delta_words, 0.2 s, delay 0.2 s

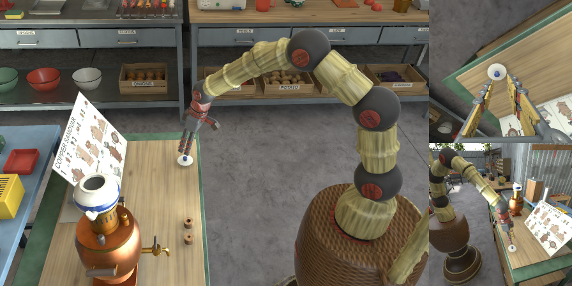R -81 961 1100, -24 97 8, -38 -2 -92, 34. Camera 1072, 2 65 76, 100 -3 0

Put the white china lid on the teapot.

R right 1 down 21 away 10 cw 3
